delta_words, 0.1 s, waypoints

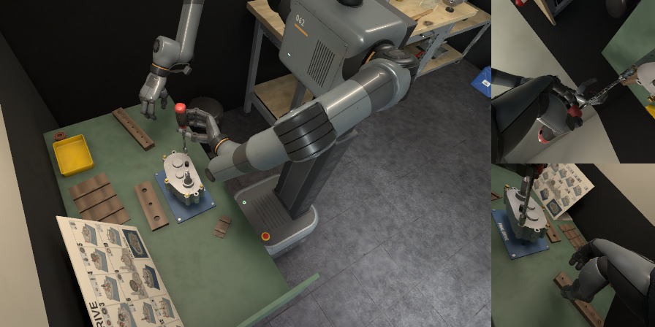R -242 811 777, 0 100 0, -49 0 -87, 46, tips 17 16 124, 26 78 125, 6 78 125, -13 40 66. L -124 719 632, -98 4 20, -20 -5 -98, 18, tips 16 -27 123, 25 -62 125, 6 -61 124, -14 -64 121. Base. Camera 1807, 8 82 57, 99 -10 0

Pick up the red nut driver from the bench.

R up 4 near 4 ccw 2 open 6t500497500i500503500m500503500r500500500 L right 0 ccw 1 close 14t504464485i498523490m500513494r500503499 B500500500
